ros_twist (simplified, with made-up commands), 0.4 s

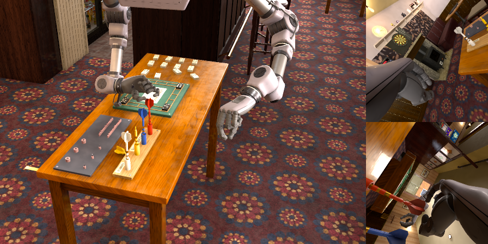R 76 -9 178, 77 64 1, -63 75 19, 17, tips 15 24 108, 23 69 110, 5 43 74, -11 40 66, -27 38 60. L 350 301 213, 43 -6 -90, -55 78 -31, 12, tips 15 -33 124, 22 -61 125, 5 -60 125, -11 -40 66, -27 -38 59. Base. Camera 1472 305 940, -85 -11 -52, -15 99 2

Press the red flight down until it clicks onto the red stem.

right_twist: {linear: {x: -0.001, y: -0.007, z: 0.023}, angular: {x: -0.26, y: 0.78, z: 0.00}}
right_gripper: {position: 0.018}
right_thumb: {thumb_x: 0.000, thumb_y: 0.000, thumb_z: 0.000}
right_index: {index_x: 0.000, index_y: 0.000, index_z: 0.000}
right_middle: {middle_x: 0.000, middle_y: 0.000, middle_z: 0.000}
right_ring: {ring_x: 0.000, ring_y: 0.000, ring_z: 0.000}
right_little: {little_x: 0.000, little_y: 0.000, little_z: 0.000}
left_twist: {linear: {x: 0.000, y: 0.000, z: 0.000}, angular: {x: 0.00, y: 0.00, z: 0.00}}
left_gripper: {position: 0.012}
left_thumb: {thumb_x: 0.000, thumb_y: 0.000, thumb_z: 0.000}
left_index: {index_x: 0.000, index_y: 0.000, index_z: 0.000}
left_middle: {middle_x: 0.000, middle_y: 0.000, middle_z: 0.000}
left_ring: {ring_x: 0.000, ring_y: 0.000, ring_z: 0.000}
left_little: {little_x: 0.000, little_y: 0.000, little_z: 0.000}
cmd_vel: {linear: {x: 0.000, y: 0.000}, angular: {z: 0.000}}
